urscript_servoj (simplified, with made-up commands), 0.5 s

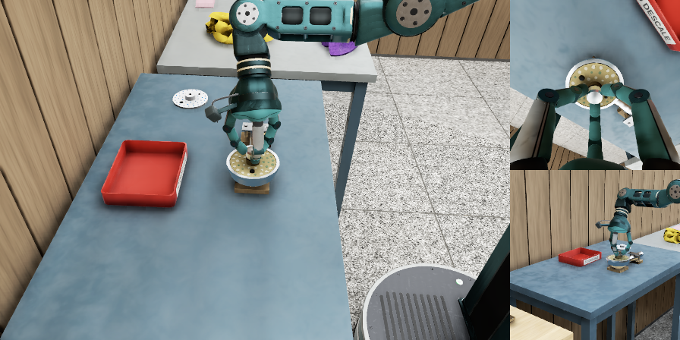R joints 2 50 37 39 -98 76, 609 48 84, 0 0 -100, 23 -97 0, 24, tips 0 -21 152, 17 10 152, -18 10 152. Torso joints 779. Base. Camera 567 715 606, 4 -76 -65, -100 -7 2
servoj([0.0396, 0.8762, 0.6464, 0.6786, -1.7030, 1.3305])
rq_move(214)
set_thumb([0.000, -0.021, 0.152])
set_index([0.017, 0.010, 0.152])
set_middle([-0.018, 0.010, 0.152])
set_torso([0.779])
set_base([0.000, 0.000, 0.0000])

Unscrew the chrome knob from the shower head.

servoj([0.0326, 0.6528, 1.0904, 0.6395, -1.4572, 1.9856])
rq_move(179)
set_thumb([0.000, -0.031, 0.152])
set_index([0.026, 0.015, 0.152])
set_middle([-0.026, 0.016, 0.152])
set_base([0.000, 0.000, 0.0001])
